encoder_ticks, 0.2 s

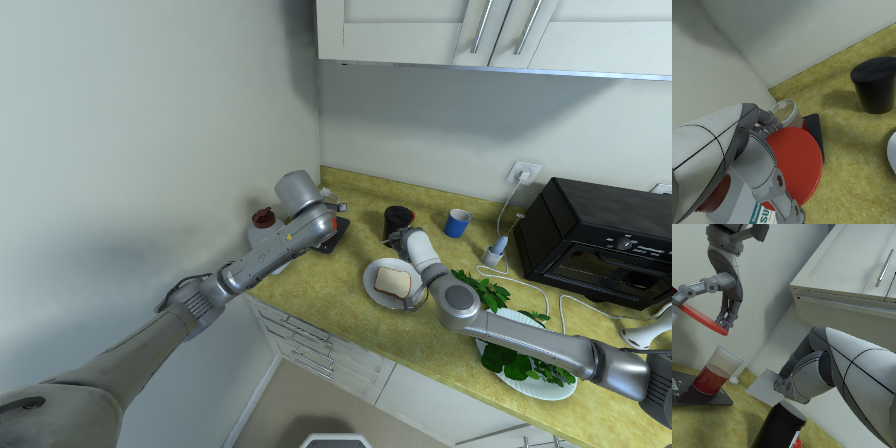R joints 22 58 -58 121 -55 -46 106, 590 -164 197, 78 25 -57, 54 17 82, 0, tips 18 44 133, 19 55 135, 7 48 68, -11 46 60. L joints 45 20 -41 116 14 -105 58, 636 50 216, 10 -3 -99, -100 1 -10, 104, tips 8 17 129, 25 -117 132, 6 -119 132, -11 -117 129. Torso joints 859. Base. Head 0 41. Camera 139 -2 656, 75 0 -66, 0 -100 0
2304,2704,1390,3421,1426,1525,3253,0,18,44,133,19,55,135,7,48,68,-11,46,60,2565,2276,1584,3369,2204,851,2712,104,8,17,129,25,-117,132,6,-119,132,-11,-117,129,859,0,0,2048,2049,2518

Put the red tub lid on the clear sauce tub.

2327,2678,1385,3404,1435,1532,3239,0,18,67,123,24,26,119,7,48,68,-11,45,61,2593,2276,1606,3292,2245,910,2674,104,8,15,129,24,-116,132,6,-117,133,-11,-115,130,859,0,0,2048,2049,2518
